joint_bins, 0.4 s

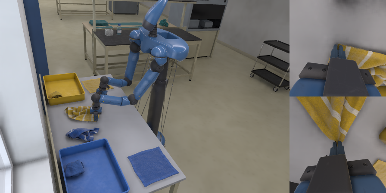R joints -21 6 111 -3 -106 -24, 475 -73 876, 21 3 -98, 68 -72 12, 5. L joints -10 23 81 0 -104 80, 568 131 836, 0 0 -100, 94 -34 0, 5. Torso joints 672. Base. Camera 952 1563 2045, -43 -73 -54, -89 44 11

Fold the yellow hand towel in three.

128 128 128 128 128 128 18 128 130 125 128 130 128 1 128 128 128 128
